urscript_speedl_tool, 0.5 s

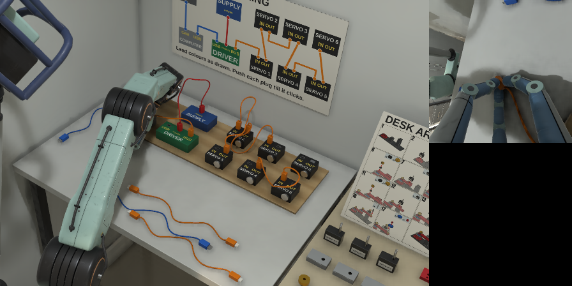R -229 1137 1329, -57 69 -45, 52 72 46, 10, tips 0 -11 148, 14 5 145, -13 4 145. Base. Camera 1152, 3 64 77, 100 -5 0

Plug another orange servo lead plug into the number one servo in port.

speedl(in_tool([0.000, 0.006, 0.006, 0.00, 0.00, 0.00]), a=5)
rq_move(255)
set_thumb([0.000, 0.013, -0.010])
set_index([-0.026, -0.016, -0.011])
set_middle([0.024, -0.016, -0.012])
set_base([0.000, 0.000, 0.000])
